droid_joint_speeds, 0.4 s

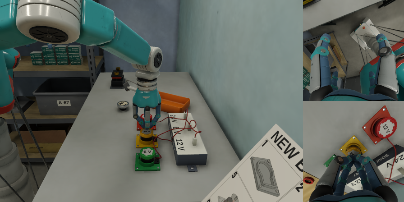R joints 97 75 -115 94 -73 60 -125, 478 -409 68, 0 0 -100, 90 -43 0, 4, tips 0 -8 124, 7 0 124, 0 9 124, -7 0 124. L joints 145 48 -109 127 -44 58 -8, 277 87 254, 0 0 -100, 0 -100 0, 126, tips 0 73 123, 73 0 123, 0 -73 123, -73 0 123. Torso joints 401. Base. Camera 194 -931 441, 45 78 -44, 87 -49 1

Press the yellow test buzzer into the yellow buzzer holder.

[-0.13, -0.08, 0.00, -0.06, -0.04, -0.10, -0.02, 1.00, 0.000, 0.012, -0.006, -0.018, 0.000, -0.009, 0.000, -0.017, -0.008, 0.018, 0.000, -0.009, -0.01, -0.01, 0.00, -0.02, 0.00, 0.01, -0.01, 0.00, 0.000, 0.000, 0.000, 0.000, 0.000, 0.000, 0.000, 0.000, 0.000, 0.000, 0.000, 0.000, 0.000, 0.000, 0.000, 0.000]
